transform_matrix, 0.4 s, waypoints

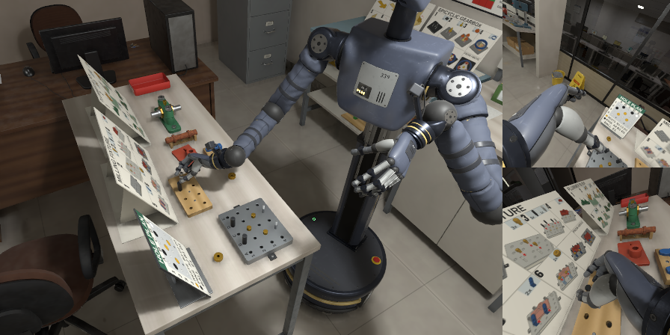R 616 -408 90, 78 -23 -58, -28 -96 -1, 16, tips 15 25 124, 15 69 126, 6 43 74, -10 41 66, -22 39 59. L 517 165 436, 46 -69 -56, -84 -55 -1, 96, tips 15 12 123, 21 -106 124, 4 -106 125, -13 -107 122, -28 -104 102. Camera 1145 386 995, -56 -48 -68, -68 74 3
right matrix: 0.557 -0.284 0.780 0.616 -0.169 -0.959 -0.228 -0.408 0.813 -0.005 -0.582 0.090; gripper: 0.016; thumb: 0.015 0.025 0.124; index: 0.015 0.069 0.126; middle: 0.006 0.043 0.074; ring: -0.010 0.041 0.066; little: -0.022 0.039 0.059
left matrix: 0.298 -0.837 0.459 0.517 -0.477 -0.547 -0.688 0.165 0.827 -0.014 -0.562 0.436; gripper: 0.096; thumb: 0.015 0.012 0.123; index: 0.021 -0.106 0.124; middle: 0.004 -0.106 0.125; ring: -0.013 -0.107 0.122; little: -0.028 -0.104 0.102

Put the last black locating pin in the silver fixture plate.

right matrix: 0.557 -0.290 0.778 0.616 -0.171 -0.957 -0.235 -0.412 0.813 -0.002 -0.582 0.057; gripper: 0.017; index: 0.015 0.068 0.125; ring: -0.010 0.040 0.065; little: -0.021 0.039 0.059
left matrix: 0.297 -0.838 0.458 0.517 -0.477 -0.546 -0.689 0.164 0.827 -0.013 -0.562 0.436
